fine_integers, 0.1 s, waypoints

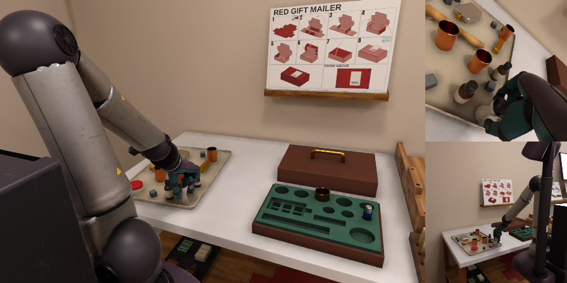R 414 113 49, 0 0 -100, 100 -2 0, 19, tips 15 23 124, 16 71 126, 6 43 73, -10 40 66, -22 39 60. Base. Camera -203 -313 521, 82 42 -39, 42 -90 -7
41359,11293,4879,-22419,-21997,-77,1918,1526,2283,12422,1551,7075,12558,614,4327,7348,-1003,4008,6601,-2151,3898,5970,0,0,0

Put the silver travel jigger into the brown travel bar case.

41328,11301,4733,-22366,-21951,-46,1424,1526,2628,12422,1552,6580,12557,608,4340,7439,-1012,4016,6536,-2078,3886,5891,-12,-25,0
